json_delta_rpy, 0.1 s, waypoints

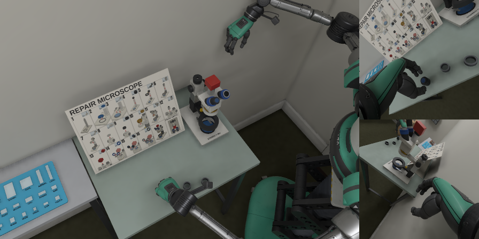R 502 -421 234, 0 1 -100, 64 77 0, 46, tips 15 16 125, 24 77 126, 6 77 125, -10 40 66, -21 39 59. L 600 219 66, 0 0 -100, -74 67 0, 36, tips 15 -21 124, 24 -72 125, 6 -72 125, -10 -40 66, -22 -40 59. Base. Camera 479 617 1229, 13 -52 -84, -96 -27 2

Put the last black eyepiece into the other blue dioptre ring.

{"right": {"position": {"x": -0.2, "y": 0.0, "z": 0.3}, "rotation": {"roll": -0.3, "pitch": -0.5, "yaw": 0.4}, "grip": 0.47, "thumb": {"thumb_x": 0.0, "thumb_y": -0.1, "thumb_z": 0.0}, "ring": {"ring_x": 0.0, "ring_y": 0.1, "ring_z": 0.0}, "little": {"little_x": 0.2, "little_y": -0.1, "little_z": 0.1}}, "left": {"position": {"x": -0.9, "y": 0.7, "z": -19.1}, "grip": 0.36, "thumb": {"thumb_x": 0.1, "thumb_y": 0.1, "thumb_z": 0.0}, "index": {"index_x": -0.1, "index_y": 0.7, "index_z": 0.0}, "middle": {"middle_x": 0.0, "middle_y": 0.2, "middle_z": 0.0}, "ring": {"ring_x": -0.1, "ring_y": -0.9, "ring_z": -1.7}, "little": {"little_x": 0.2, "little_y": 0.0, "little_z": -0.3}}, "base": {"forward": 0.1, "left": -0.1, "turn_left": 0.0}}
